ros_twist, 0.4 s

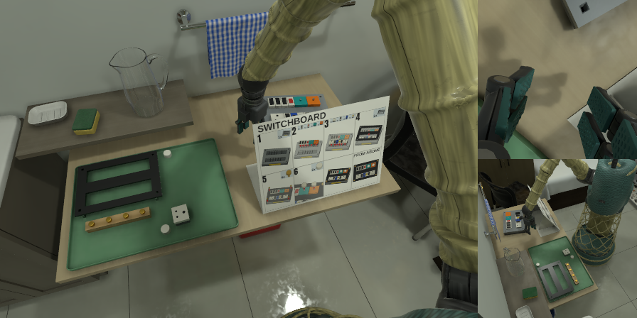R 663 -457 96, -1 1 -100, -99 15 1, 60. Base. Camera 367 64 800, 31 -47 -82, -83 -55 0

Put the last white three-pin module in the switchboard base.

twist: {linear: {x: 0.052, y: 0.234, z: 0.008}, angular: {x: -0.01, y: 0.00, z: 0.70}}
gripper: {position: 0.060}
cmd_vel: {linear: {x: 0.000, y: 0.000}, angular: {z: 0.000}}
